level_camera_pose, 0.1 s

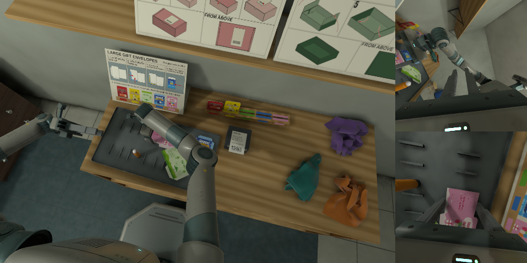R -221 1111 411, 0 100 0, 27 0 96, 94. L -396 826 310, 96 -18 -23, -21 -97 -13, 24. Base. Camera 1131, 1 93 36, 100 -1 0
R445778353500600500527500596094 L401707327596482477479403487024 B500500500

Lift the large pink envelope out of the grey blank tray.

R445778352500600500527500596092
